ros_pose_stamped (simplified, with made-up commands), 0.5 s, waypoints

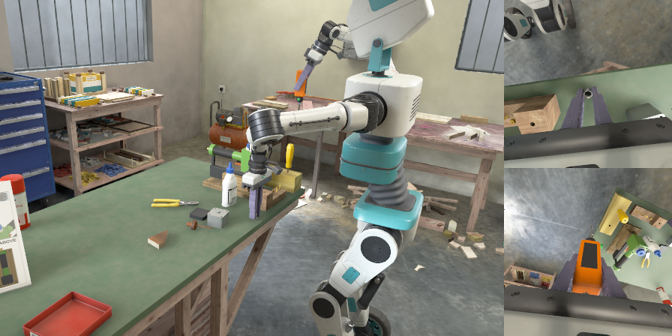R 428 -194 1166, 42 7 -91, -17 99 0, 42. L 375 253 766, 0 1 -100, 5 100 1, 17. Base. Camera -213 1430 1429, 43 -83 -35, -88 -48 5
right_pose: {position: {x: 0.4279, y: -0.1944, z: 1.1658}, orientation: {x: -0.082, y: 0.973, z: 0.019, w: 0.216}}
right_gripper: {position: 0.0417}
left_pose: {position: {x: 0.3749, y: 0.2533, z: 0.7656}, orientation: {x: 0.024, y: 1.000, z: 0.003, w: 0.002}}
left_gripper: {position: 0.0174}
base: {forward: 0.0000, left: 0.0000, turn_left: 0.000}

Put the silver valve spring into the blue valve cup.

right_pose: {position: {x: 0.4273, y: -0.1944, z: 1.1672}, orientation: {x: -0.082, y: 0.973, z: 0.019, w: 0.216}}
right_gripper: {position: 0.0319}
left_pose: {position: {x: 0.3845, y: 0.2395, z: 0.8211}, orientation: {x: 0.024, y: 1.000, z: 0.002, w: 0.002}}
left_gripper: {position: 0.0141}
